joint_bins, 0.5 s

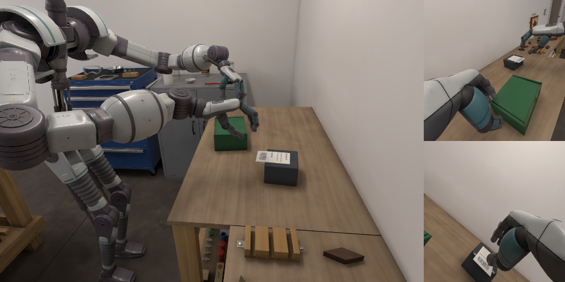R joints 64 58 -70 113 -2 -50 75, 767 -247 169, 58 -2 -81, 81 11 58, 31, tips 21 32 153, 29 83 155, 6 84 154. L joints 60 46 -49 100 75 -60 12, 705 131 154, -14 -30 -94, -84 54 -4, 45, tips 21 -25 153, 30 -91 155, 6 -91 155. Torso joints 552. Base. Camera 732 -1095 559, -9 89 -45, 100 7 -6

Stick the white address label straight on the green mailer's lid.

119 114 138 113 101 93 163 65 128 128 128 128 128 128 128 128 128 142 132 111 145 107 115 94 67 128 123 128 128 133 128 128 133 128 128 128 128 128
